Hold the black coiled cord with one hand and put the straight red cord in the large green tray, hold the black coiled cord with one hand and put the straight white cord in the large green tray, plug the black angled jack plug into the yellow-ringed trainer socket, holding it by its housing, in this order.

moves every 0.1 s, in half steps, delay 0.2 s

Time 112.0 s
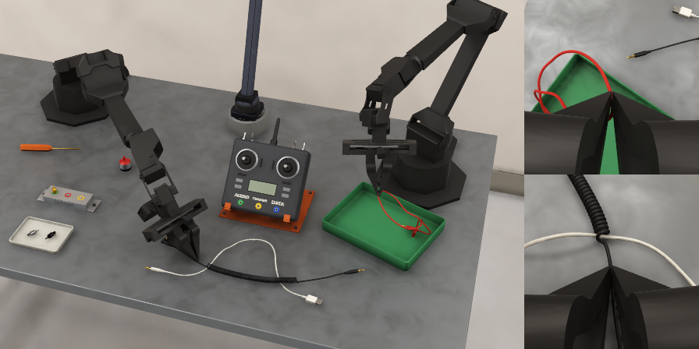C540 R459810547537584460427500431001 L552778563499590456400501505001

L503576570504504499500
L514576573504502501500
L522576573504502501500
L525574572
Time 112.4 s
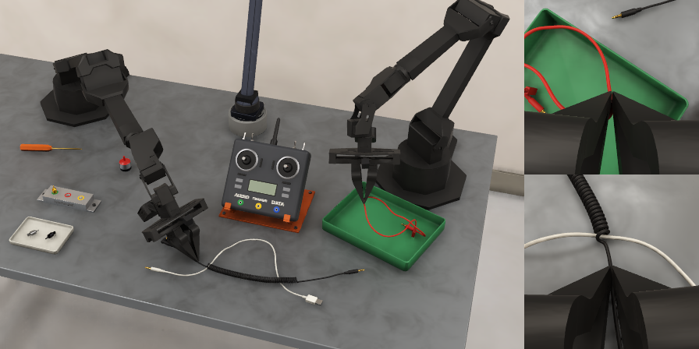C540 R459810547537584460427500431001 L549791574499591460400502506001

L524568559502504499500
L520560545503504497521
L516540525
L507522512
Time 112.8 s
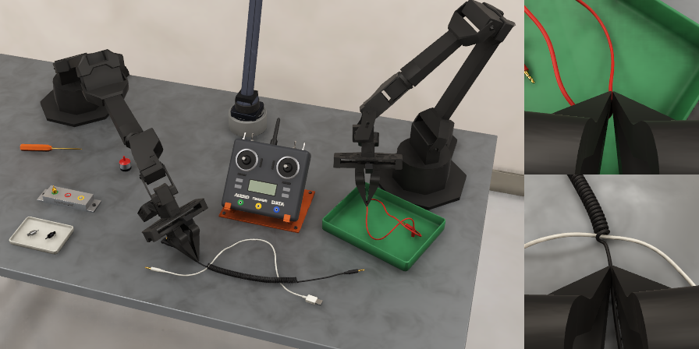C540 R459810547537584460427500431001 L553803585499592462400502506001

hold
L501504502498502499500
hold
hold
